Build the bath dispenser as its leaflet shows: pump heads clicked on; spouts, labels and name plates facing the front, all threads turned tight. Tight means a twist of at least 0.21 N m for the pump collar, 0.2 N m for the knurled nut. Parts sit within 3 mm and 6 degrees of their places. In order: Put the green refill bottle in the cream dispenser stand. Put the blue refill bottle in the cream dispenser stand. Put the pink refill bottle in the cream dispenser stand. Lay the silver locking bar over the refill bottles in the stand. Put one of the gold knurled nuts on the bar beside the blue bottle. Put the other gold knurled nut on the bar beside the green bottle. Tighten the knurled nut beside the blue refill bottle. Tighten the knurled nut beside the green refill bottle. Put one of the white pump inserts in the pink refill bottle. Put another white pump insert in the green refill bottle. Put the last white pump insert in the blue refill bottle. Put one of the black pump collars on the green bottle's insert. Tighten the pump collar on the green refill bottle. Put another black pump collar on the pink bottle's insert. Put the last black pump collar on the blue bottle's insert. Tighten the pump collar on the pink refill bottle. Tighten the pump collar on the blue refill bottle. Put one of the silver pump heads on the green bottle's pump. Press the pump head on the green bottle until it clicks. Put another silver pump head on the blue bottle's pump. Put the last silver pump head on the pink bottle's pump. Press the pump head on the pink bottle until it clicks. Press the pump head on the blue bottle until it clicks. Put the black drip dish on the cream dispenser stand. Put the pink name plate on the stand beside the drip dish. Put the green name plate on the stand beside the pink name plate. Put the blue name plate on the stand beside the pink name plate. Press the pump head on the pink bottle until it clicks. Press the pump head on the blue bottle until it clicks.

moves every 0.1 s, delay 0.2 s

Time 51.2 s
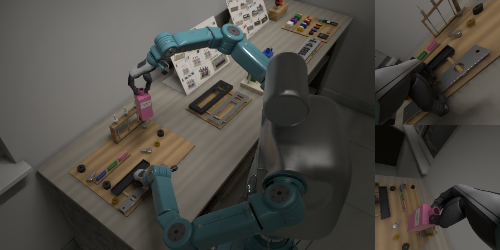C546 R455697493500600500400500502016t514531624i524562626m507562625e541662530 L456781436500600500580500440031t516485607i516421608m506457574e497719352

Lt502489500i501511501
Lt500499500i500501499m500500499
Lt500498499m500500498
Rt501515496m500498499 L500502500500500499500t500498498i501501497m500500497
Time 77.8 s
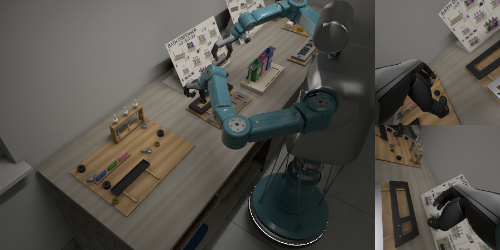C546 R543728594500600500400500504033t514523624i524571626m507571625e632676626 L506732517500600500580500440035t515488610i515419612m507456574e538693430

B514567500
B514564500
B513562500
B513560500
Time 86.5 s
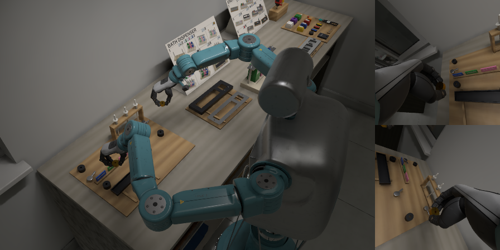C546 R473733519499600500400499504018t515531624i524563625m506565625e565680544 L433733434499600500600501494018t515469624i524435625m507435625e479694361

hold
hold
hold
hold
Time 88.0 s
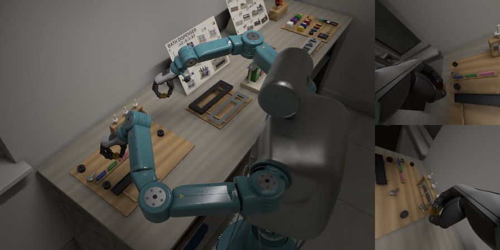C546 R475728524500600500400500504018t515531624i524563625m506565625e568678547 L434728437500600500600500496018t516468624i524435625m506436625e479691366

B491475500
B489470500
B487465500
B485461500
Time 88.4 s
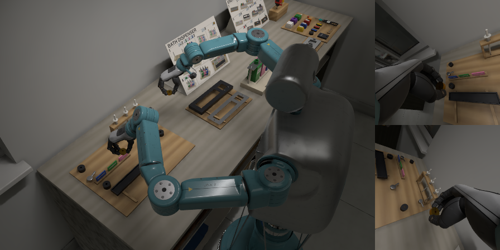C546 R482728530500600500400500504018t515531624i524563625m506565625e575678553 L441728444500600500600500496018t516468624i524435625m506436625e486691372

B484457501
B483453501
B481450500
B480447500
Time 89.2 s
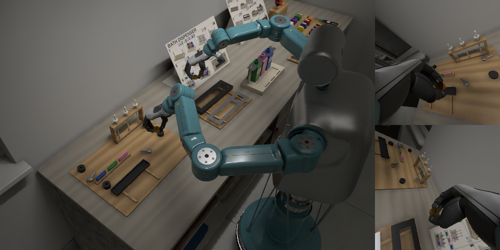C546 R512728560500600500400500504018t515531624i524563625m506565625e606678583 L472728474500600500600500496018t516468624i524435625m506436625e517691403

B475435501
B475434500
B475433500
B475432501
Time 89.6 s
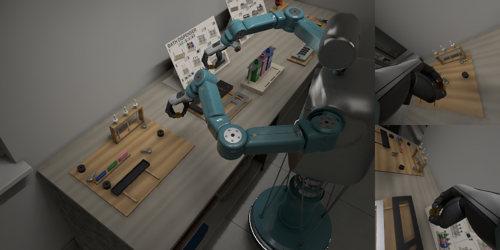C546 R534728581500600500400500503018t515531624i524563625m506565625e627678604 L494728495500600500600500496018t516468624i524435625m506436625e539691424

B475432501
R500500500 Lt500485495i498509498 B475432500
B475433500
B475434500
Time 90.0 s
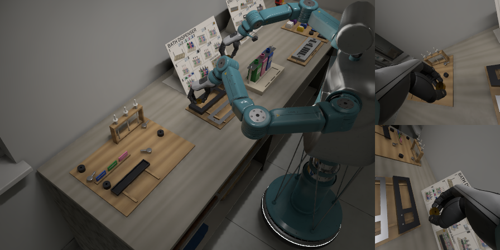C546 R557728604500600500400500503018t515531624i524563625m506565625e650678627 L517728517500600500600500496018t516468624i524435625m506436625e562691446

B475436500
B476438501
B478440501
B479443500
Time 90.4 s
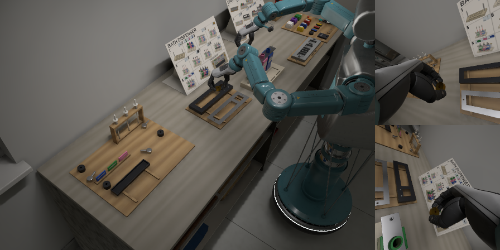C546 R579728626500600500400500503018t515531624i524563625m506565625e673678649 L539728539500600500600500496018t515469624i523435625m506436625e584691468

B480446500
B481449500
B482452500
B483455500
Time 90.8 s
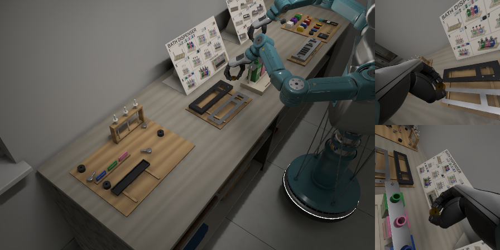C546 R599728645500600500400500503018t515531624i524563625m506565625e692678668 L559728558500600500600500496018t515469624i523435625m506436625e604691487

B485460501
B487464501
B488469500
B490474500
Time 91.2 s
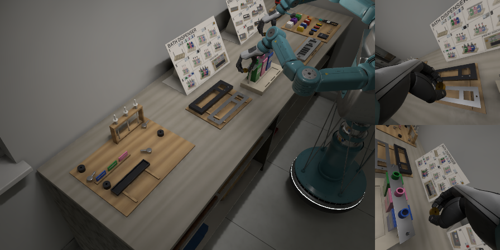C546 R614728660499600500400499503018t515531624i524563625m506565625e707678683 L574728573500600500600500496018t515469624i523435625m506436625e619691502

B492479500
L499500499 B494483500
B495488500
B497493500
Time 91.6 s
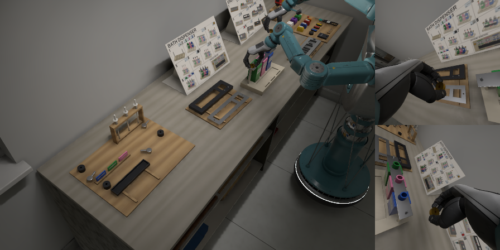C546 R623728669499600500400499503018t515531624i524563625m506565625e716678692 L583728582500600500600500496018t515469624i523435625m506436625e628691511

hold
hold
R499504487500494500500 L500502509500494500500
R500508474500487500500 L502503520500488500500
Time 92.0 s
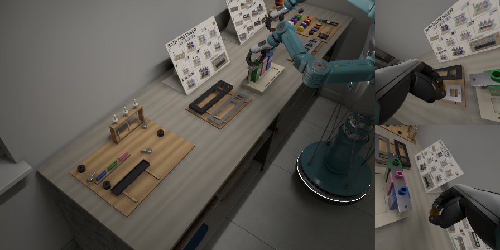C546 R626728672499600500400499503018t515531624i524563625m506565625e719678695 L586728585500600500600500496018t515469624i523435625m506436625e631691514

R500514467500483500500 L502504527500485501500
R499518467500483500500 L501505526499484501500
R500524476500486500500 L501507526499484501500
R500526487500490500500 L502509526500484501500
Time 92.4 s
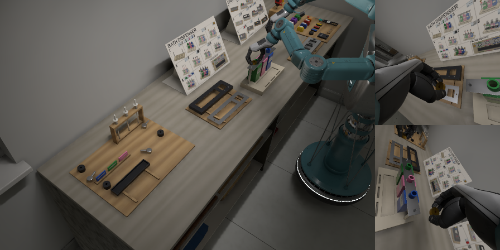C546 R625731663500600500401500487018t515531624i524563625m506565625e717680694 L586729592500600500599500511018t515469624i523435625m506436625e631692524

R500518495500494499500 L502512524500484501500
R500507498 L502516521499485501500
R500501500 L501519513499489501500
L501520506500493500500
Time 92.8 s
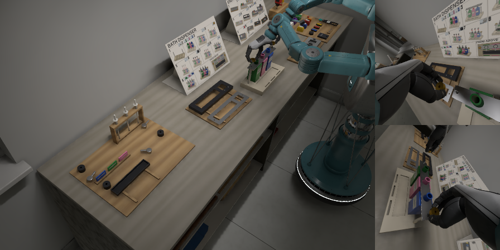C546 R625741656500600501404500472018t515531624i524563625m506565625e714685692 L587733602499600499594501534018t515469624i523435625m506436625e634693541

R500500500 L500514501500496500500
L500506500
L500501500
hold
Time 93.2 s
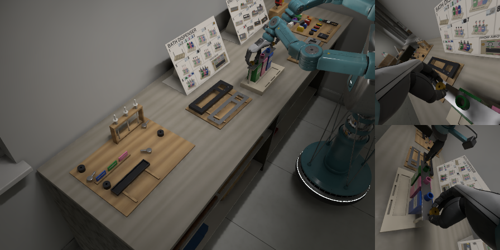C546 R625741656500600500404500471018t515531624i524563625m506565625e714685692 L587741606499600498589501546018t515469624i523435625m506436625e637696550

L500500500
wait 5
L501499500
Lt500486496i499509497
hold
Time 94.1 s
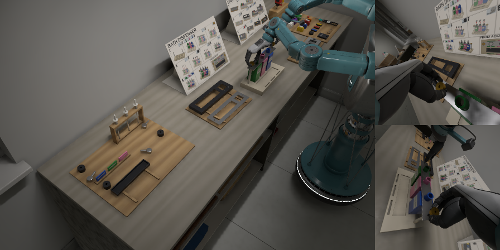C546 R625741655500600500404500471018t515531624i524563625m506565625e714685692 L588741606499600498589502546018t515469624i523435625m506436625e637696550

hold
L500501500
L500502500500500501500
L500503500
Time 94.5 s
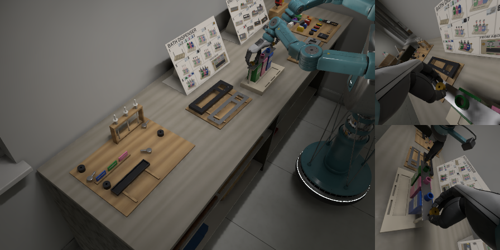C546 R625741655500600500404500471018t515531624i524563625m506565625e714685692 L588741606499600498589502546018t514469624i524436625m506436625e637696549

L500504500
L500506500
L500506500
L500506500
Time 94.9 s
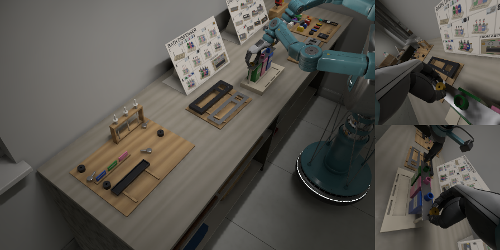C546 R625741655500600500404500471018t515531624i524563625m506565625e714685692 L588742606498600498589502546018t514469624i524436625m506436625e637697549

L500506500t502484495
L500505500e500499498
L501503500
hold
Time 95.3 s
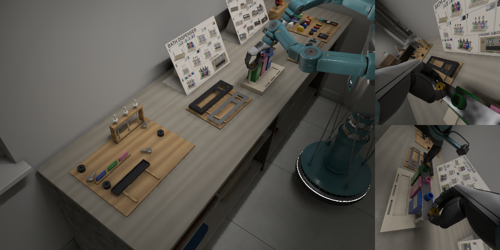C546 R625741655500600500404500471018t515531624i524563625m506565625e714685692 L588745606498600498589502546018t514469624i524436625m506436625e637698549

L500500500500500500500
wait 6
R500500500499500500500
R500500500498500500500
R500502501498500500500
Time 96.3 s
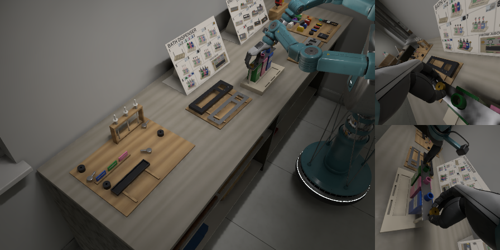C546 R625741655500600500404500471018t515531624i524563625m506565625e714685692 L588745606498600499589503546018t514469624i524436625m506436625e637698549

R500504501
R500505500
R500506500
R500506500
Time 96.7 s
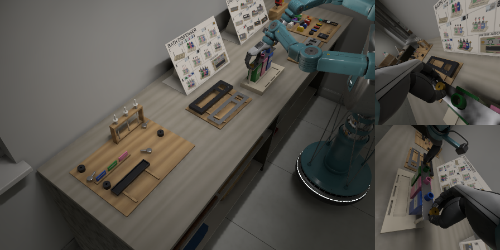C546 R625742656500600498404500471018t515531624i524563625m506565625e714686693 L588745606498600499589503546018t514469624i524436625m506436625e637698549

R500506500
R500505500
R500503500
R500502500
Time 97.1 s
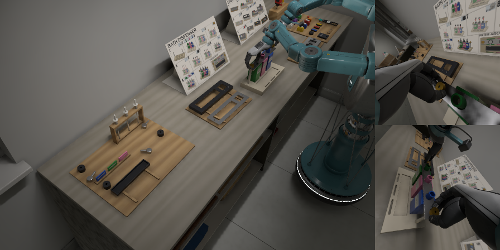C546 R625744656500600498404500471018t515531624i524563625m506565625e714687692 L588745606498600499589503546018t514469624i524436625m506436625e637698549

hold
R500500500
hold
hold
Lt503485495
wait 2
R500500500500517499500 L500500500500518500500
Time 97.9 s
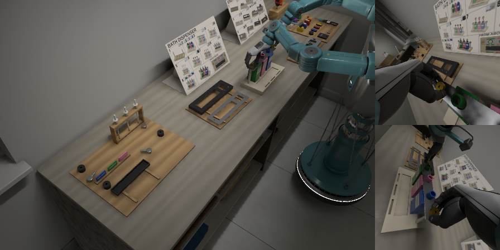C546 R625745655500600498404500471018t515531624i524563625m506564625e714688692 L588745606498600499589503546018t515469624i524436625m506436625e637698549

R500501500500534499500 L500500500500536500500
R500501499500541500500 L500500499500545500500
R500501500500542500500t502515495i498492497 L500500500500546500500e492499454
R500500500501543500500 L500500500501546500500
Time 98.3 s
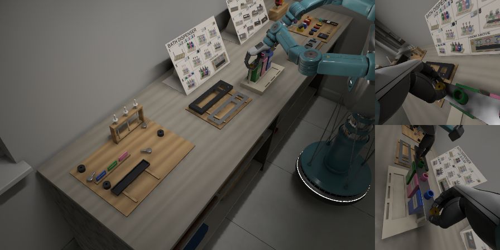C546 R625745655501600498400501495018t515531624i524563625m506565625e713686692 L588745606497600499598503522018t516469624i524436625m506436625e634698541

R500500500501544500500 L500500500501547499500
R499500500500543500500 L501500500500547499500
R499500500500543500500 L501500501500546500500
R500500500500542500500 L501500501500545500500t500485495i498509497m501506497
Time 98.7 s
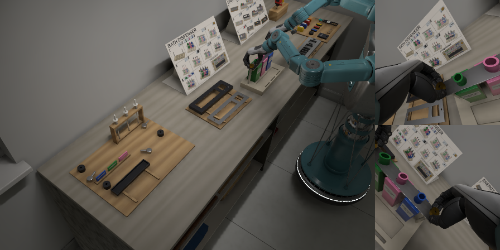C546 R625745655499600499416500554018t515531624i523563625m506565625e705685685 L588745605498600501590502456018t517469624i524436625m506436625e632698524

R500500500500540500500 L500500500500543500500
R500500500501539500500 L500501500500543500500
R500500500501539500500 L500500500500544500500
R500500500500530500500 L501500500501534500500
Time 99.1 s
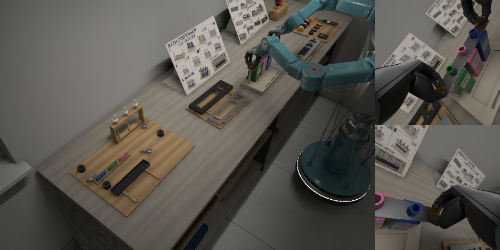C546 R625745655499600499463500593018t515530624i523563624m506564625e695686674 L588745605499600502544502410018t516469624i523436625m506436624e632700519

R501500500500514500500 L502500501501516500500
R501500500t502516495i499493498
hold
L500499500
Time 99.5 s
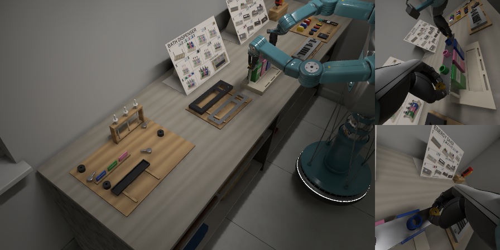C546 R625745655499600500503500600018t515530624i523563625m506564625e689688663 L588745605500600503500503400018t516469624i523436625m506436624e632701527

hold
hold
L501500500
hold
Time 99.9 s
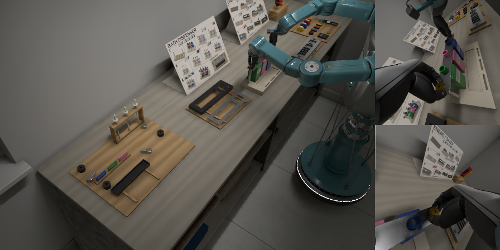C546 R625745655499600500503500600018t516530624i523563625m506564625e689688663 L587745605500600503500503400018t515469624i523436625m506436624e632701528

R500500500500500499500t501509498i499496499m500495498 Lt500491498i499504499m500504499
R500500500500499498500t500501500i500499500m500499500 L501500501498499500500t500499500i500501500m500501500
R500500500499493499500t500499500i500501500m500501500 L501500501497490500500t500501500i500499500m500499500
R500500500499484499500t500499500i500502500m500502500 L501500501498474500500t500501500i500498500m500498500
R501500501500476500500t500498500i500502500m500502500 L501500500499461500500t501501500i500498500m500498500
